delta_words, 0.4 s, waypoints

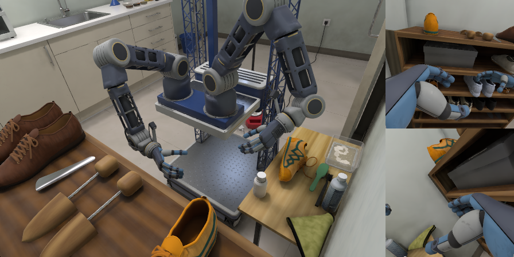R -85 580 567, 99 9 -14, -14 0 -99, 74, tips 12 -4 105, 18 83 105, 3 83 105, -10 83 102. L 122 504 564, -78 55 28, 36 3 93, 49, tips 13 -8 105, 20 -70 105, 5 -71 105, -8 -34 56. Camera 787, -5 61 79, 100 9 0

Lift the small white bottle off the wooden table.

R right 144 down 83 away 3 ccw 10 tipright 6 close 1t500500500i500500500m500500500r500500500 L left 20 down 6 near 10 tipaway 3 ccw 1 tipleft 5 open 1t500500500i500500500m500500500r501500499
